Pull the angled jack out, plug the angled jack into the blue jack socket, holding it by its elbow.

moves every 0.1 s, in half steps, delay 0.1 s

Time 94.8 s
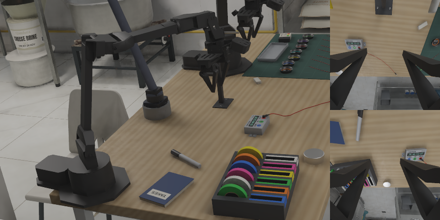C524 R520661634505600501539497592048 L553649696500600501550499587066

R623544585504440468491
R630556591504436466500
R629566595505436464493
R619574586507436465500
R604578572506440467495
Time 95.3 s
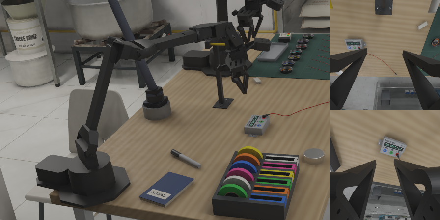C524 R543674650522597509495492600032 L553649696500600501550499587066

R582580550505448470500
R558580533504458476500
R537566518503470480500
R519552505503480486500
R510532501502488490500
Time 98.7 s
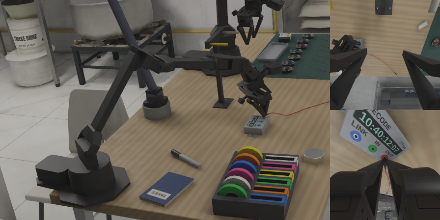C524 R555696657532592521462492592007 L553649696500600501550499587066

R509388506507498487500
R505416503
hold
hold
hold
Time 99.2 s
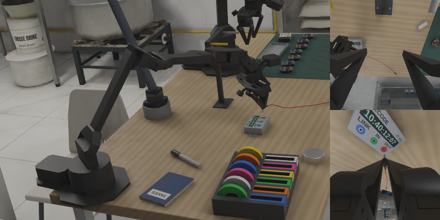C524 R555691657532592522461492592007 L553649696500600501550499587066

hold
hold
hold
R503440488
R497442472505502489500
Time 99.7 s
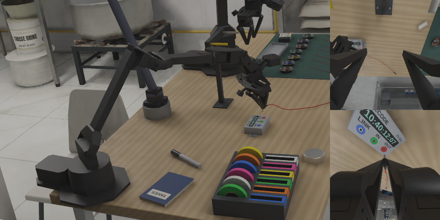C524 R554691657532592522461492592007 L553649696500600501550499587066

R491444454
R488444443505504487500
R486446443
R486448449503504486500
R491454463
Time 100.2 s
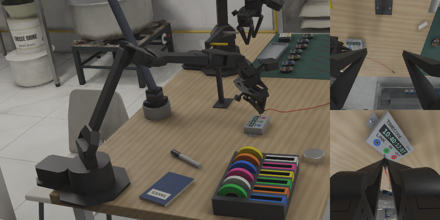C524 R551692647533592521462492592007 L553649696500600501550499587066

R497462479
R501476488502502490500
R503488495501500494500
R502492499501500496500
R504496501
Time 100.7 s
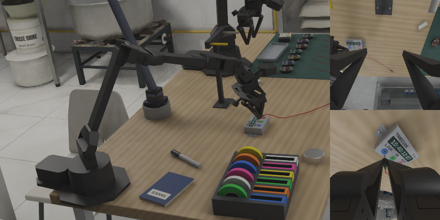C524 R549694645533592521463493593007 L553649696500600501550499587066

R502498500500500498500
hold
hold
hold
R501496502
R501500504
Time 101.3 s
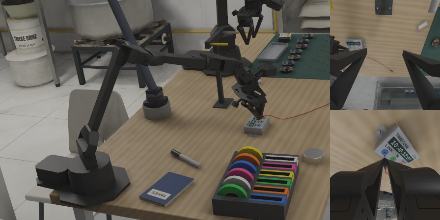C524 R549695645533592521463493593007 L553649696500600501550499587066

R501502504
R501504502
R501504502
R501504502
R500504502
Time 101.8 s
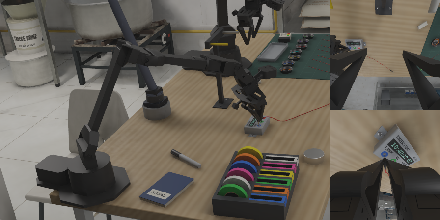C524 R549696645533592520463493593007 L553649696500600501550499587066

R499504504
hold
R497502503500500500500
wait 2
R498506501
R498512501
R496522501500500502500
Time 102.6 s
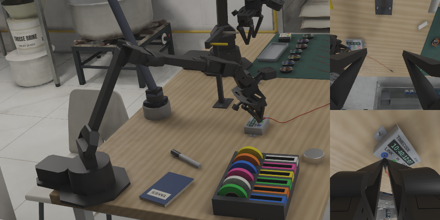C524 R550697645534592521463493593007 L553649696500600501550499587066

R492530500499500504500
R490538499499500506500
R488542499498500508500
R486546498
R484550496498500510500
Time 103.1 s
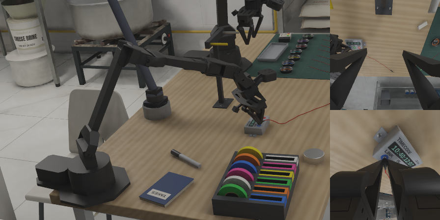C524 R550699645535592521464493593007 L553649696500600501550499587066

hold
R486538497
R496496499500500500500
R505462503502500492500
R498488501500500498500
R488522499499500506500
R486528498
R488524497
R494508500500500502500
R501492502500500498500
R503488503
hold
hold
R503488503500500498510
R503488503500500498508
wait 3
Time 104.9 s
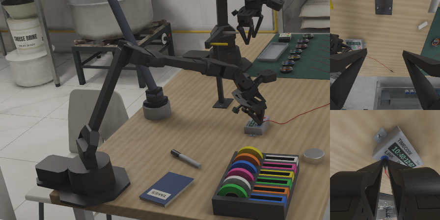C524 R549699645535591521463493593012 L553649696500600501550499587066

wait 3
R505474497501500494500
R505450497504502491500
R507436498505502489500
R509432498505502487500
R510432501
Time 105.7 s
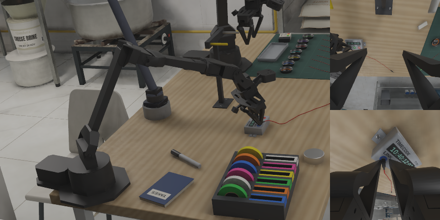C524 R549698645535591521464493593015 L553649696500600501550499587066

hold
hold
hold
R506466500501500494507
R506482500500498500500
R504488499500498502500
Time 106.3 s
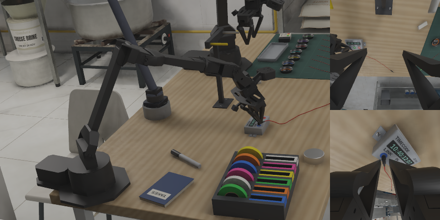C524 R549697645536591521464493593021 L553649696500600501550499587066

R506490500
R506492500502500500500
hold
hold
hold
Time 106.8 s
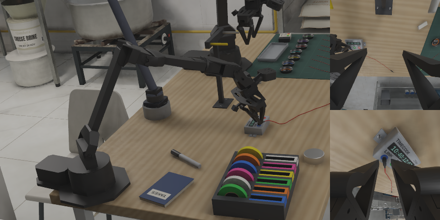C524 R549698645533592521463492593022 L553649696500600501550499587066

R507474504501500494493
R507466504502500492478
R505464503
hold
hold
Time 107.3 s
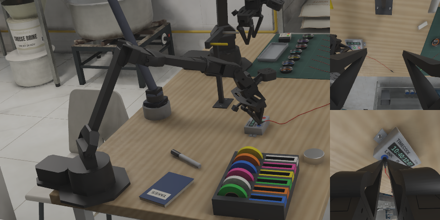C524 R549698644533592521463492593007 L553649696500600501550499587066

R505468503503500495500
R498496500500500500500
R491526496499500506500
R487536495498500508500
R487542495498500510500
hold
R489530495498500508500
R499490498500500500500
R508456500502500492500
R500484498500500498500
R493520496499500506500
R491526496
R493522496
R497506497500500502500
R502490500500500498500
R504486501501500496500
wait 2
R504486501501500496515
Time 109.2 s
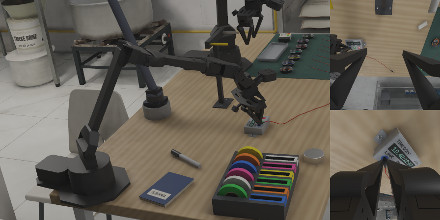C524 R549698644533592521463492593007 L553649696500600501550499587066

hold
hold
hold
R506466501501500494511
R512430503504500491500
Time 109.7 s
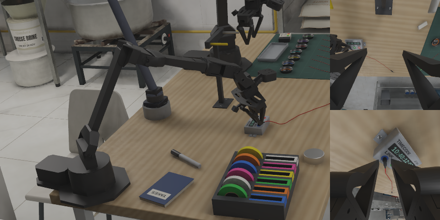C524 R549698644533592521463492593031 L553649696500600501550499587066

R504398501507500489516
R487368495507500489500
R467346485507498489518
R445338474
R434356469504498491510
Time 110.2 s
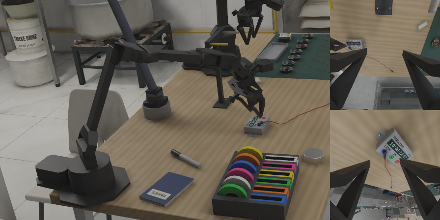C524 R544685643533592522463491592059 L553649696500600501550499587066

R439380472
R454410480
R472434489
R485450494
hold
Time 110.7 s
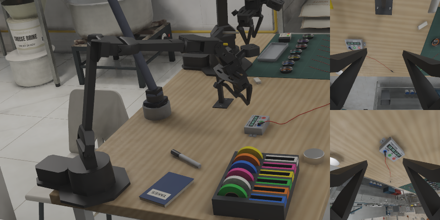C524 R536674639533592523462491592065 L553649696500600501550499587066

hold
hold
hold
hold
hold
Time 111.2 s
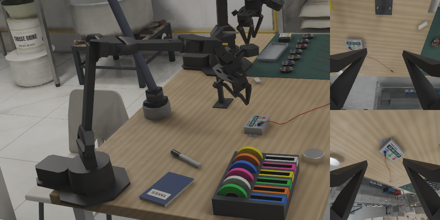C524 R536674639533592523462491592065 L553649696500600501550499587066

hold
hold
hold
hold
hold
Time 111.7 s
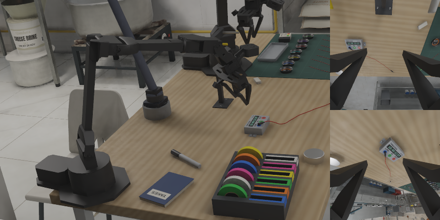C524 R536674639533592523462491592065 L553649696500600501550499587066

done
